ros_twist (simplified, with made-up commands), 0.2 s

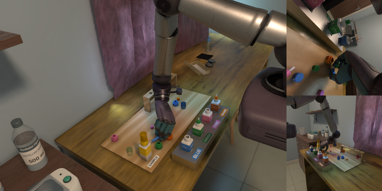R 433 88 27, 22 45 -87, -90 43 0, 12, tips 15 28 124, 15 66 125, 6 44 74, -10 40 66, -22 39 60. Base. Camera 61 619 635, 53 -65 -54, -81 -58 -9

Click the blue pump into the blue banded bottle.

twist: {linear: {x: 0.001, y: 0.000, z: -0.010}, angular: {x: 0.00, y: 0.00, z: 0.00}}
gripper: {position: 0.006}
thumb: {thumb_x: 0.000, thumb_y: 0.019, thumb_z: 0.000}
index: {index_x: 0.001, index_y: -0.018, index_z: 0.001}
middle: {middle_x: 0.000, middle_y: 0.000, middle_z: 0.000}
ring: {ring_x: 0.000, ring_y: 0.000, ring_z: 0.000}
little: {little_x: 0.000, little_y: 0.000, little_z: 0.000}
cmd_vel: {linear: {x: 0.000, y: 0.000}, angular: {z: 0.00}}
